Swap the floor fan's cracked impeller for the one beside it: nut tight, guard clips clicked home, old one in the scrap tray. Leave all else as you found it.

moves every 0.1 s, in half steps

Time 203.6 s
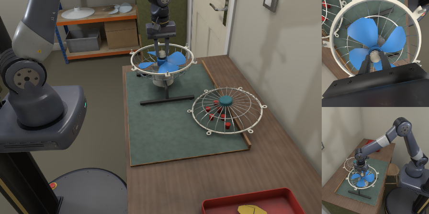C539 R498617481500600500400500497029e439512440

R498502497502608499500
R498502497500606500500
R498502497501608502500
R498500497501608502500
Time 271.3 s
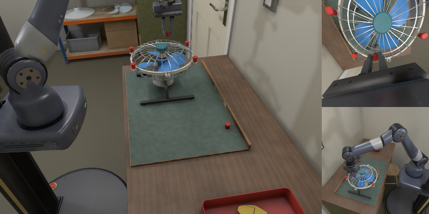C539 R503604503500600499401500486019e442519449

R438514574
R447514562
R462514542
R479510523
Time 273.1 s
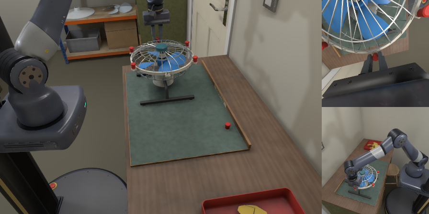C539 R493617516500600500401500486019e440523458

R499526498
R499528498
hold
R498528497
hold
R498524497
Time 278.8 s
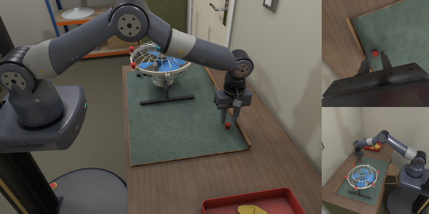C539 R555650412500600500401500486032e479552410

R497530499
R497528499
R498516501
R498506501
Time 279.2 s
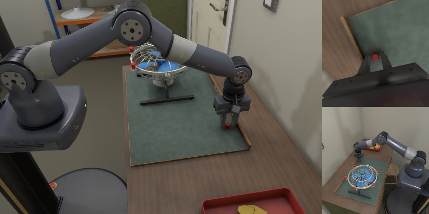C539 R555655412500600500401499486032e480555410

hold
hold
R499498498502502499469
hold
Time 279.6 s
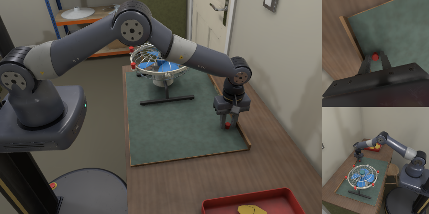C539 R555655412500600500401500486025e481555410

R497498499500500500500
R497498499
hold
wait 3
R496484500
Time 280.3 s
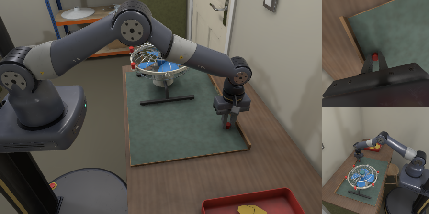C539 R555655412500600500401500486019e480555410

R491464505
R475442516
R456430527
R441426538
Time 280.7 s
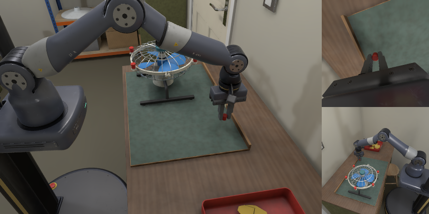C539 R550645415500600500401500486019e476544412

R430430544
R428432547
R429434545
R429434545
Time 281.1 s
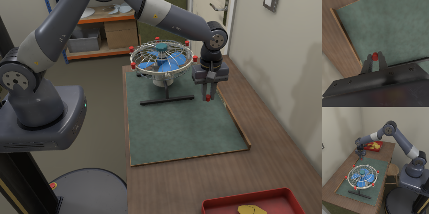C539 R535630425500600500401500486019e463526417

R427434545
R427434545
R428436547503500501500
R428438547
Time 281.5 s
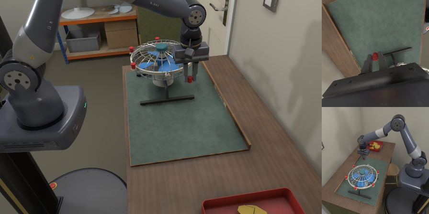C539 R520616435500600500401500486019e448513420

R427444545
R434460542
R441476538
R459492525
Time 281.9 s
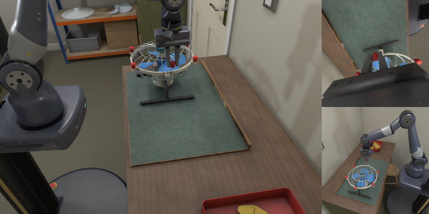C539 R506607444500600501401500486019e435505422

R474500515
R487504505
hold
hold
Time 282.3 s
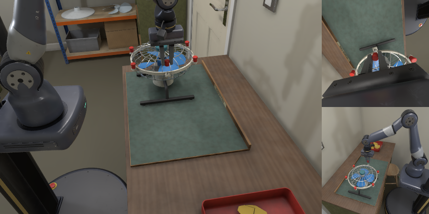C539 R502607446500600501401500486019e433504422

hold
R499498498
R499500498
R499512498
R499524498
R499528498
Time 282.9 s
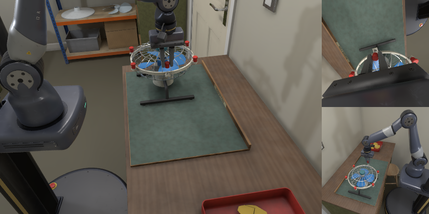C539 R502610446500600501401500486019e435505423

R499524498
R499522498
R499522498
R499522498
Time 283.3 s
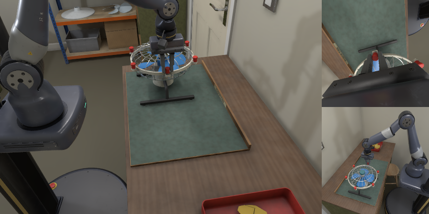C539 R503616446500600501401500486019e437507423

R497520499
R499520498
R499526498500500500500
hold
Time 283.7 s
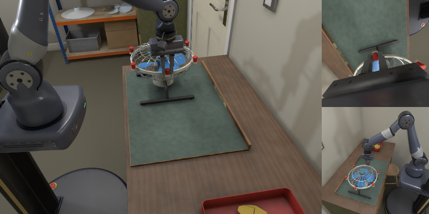C539 R503616446501600501401501486019e438507424

hold
R497510499
R497496499
R497494499
